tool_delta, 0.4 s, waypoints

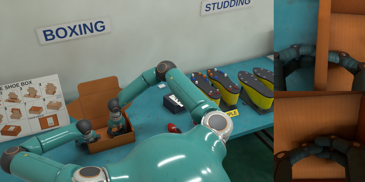R -160 949 892, -5 99 12, 95 1 32, 0, tips 0 -3 127, 12 1 129, -12 -1 126. L -311 939 838, -15 90 42, 95 1 32, 18, tips 0 19 130, 12 -16 130, -12 -16 130. Base. Camera 949, -3 59 80, 100 6 0

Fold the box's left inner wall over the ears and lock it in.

R499502504499500500500t500508495i500495496m500496499 L496499494499485500503t500501500i500498500m500498500 B500500500
